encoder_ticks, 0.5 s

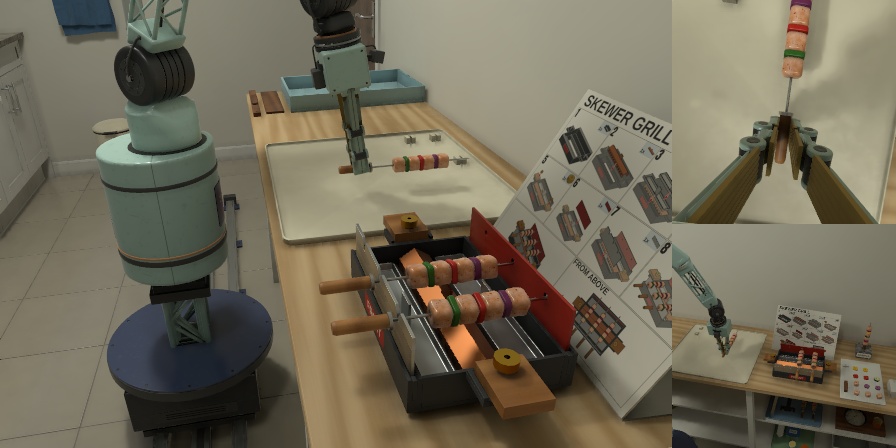R joints 44 20 134 17 20 -58, 446 -357 78, 15 -1 -99, -3 -100 0, 15. Torso joints 16. Base. Camera 186 -1410 482, 17 88 -45, 98 -21 -3
2550,2279,3578,2245,2270,1383,15,16,0,0,2048

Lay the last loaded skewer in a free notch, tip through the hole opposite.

2552,2274,3576,2253,2276,1376,10,16,0,0,2048
